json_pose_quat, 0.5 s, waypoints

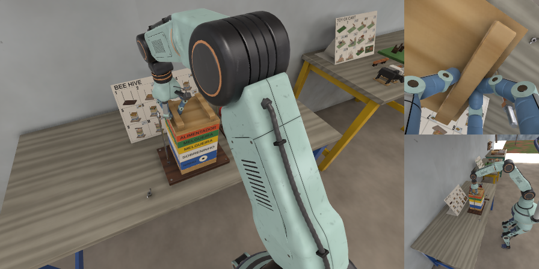R 555 -35 1047, -1 -9 -100, 15 98 -9, 17, tips 0 -24 148, 7 11 141, -7 11 142. Base. Camera 39 167 1521, 57 -37 -74, -54 -84 0
{"arm": {"position": [0.555, -0.035, 1.047], "rotation": [0.001, -0.076, -0.996, 0.045], "gripper": 0.017, "thumb": [0.000, -0.024, 0.148], "index": [0.007, 0.011, 0.141], "middle": [-0.007, 0.011, 0.142]}, "base": [0.000, 0.000, 0.000]}

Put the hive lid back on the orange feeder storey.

{"arm": {"position": [0.555, -0.035, 1.046], "rotation": [0.001, -0.076, -0.996, 0.048], "gripper": 0.064, "thumb": [0.000, -0.039, 0.147], "index": [0.035, 0.020, 0.146], "middle": [-0.036, 0.020, 0.147]}, "base": [0.001, 0.000, 0.000]}
